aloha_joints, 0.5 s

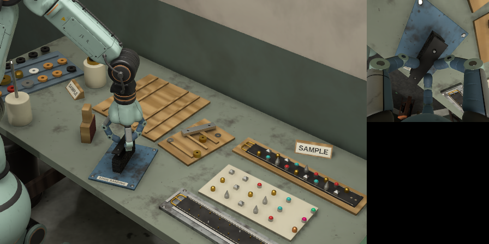R joints 50 5 123 12 46 10, 230 -282 79, 0 1 -100, 36 -93 -1, 29, tips 0 -26 133, 18 10 132, -18 11 131. Torso joints 147. Base. Camera -756 -1235 1133, 65 49 -58, 62 -78 2
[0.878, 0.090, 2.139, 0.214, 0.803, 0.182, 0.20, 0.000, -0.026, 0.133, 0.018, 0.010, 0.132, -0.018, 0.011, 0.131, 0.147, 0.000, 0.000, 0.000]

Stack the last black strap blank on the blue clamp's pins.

[0.871, 0.119, 2.157, 0.224, 0.755, 0.175, 0.26, 0.000, -0.031, 0.133, 0.023, 0.013, 0.132, -0.021, 0.013, 0.131, 0.147, 0.000, 0.000, 0.000]
